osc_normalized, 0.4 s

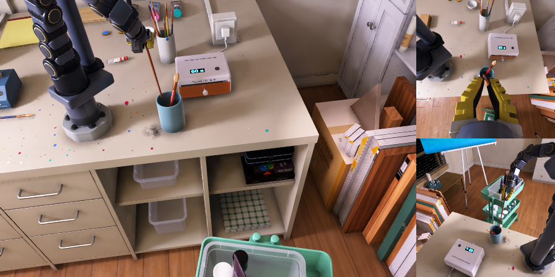R 267 111 1139, -40 52 -75, 77 63 3, 2. Camera 908 -389 1611, -45 51 -73, 78 62 -5

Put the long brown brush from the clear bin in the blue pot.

[0.001, -0.016, -0.392, 0.099, 0.050, 0.003, 1.00]
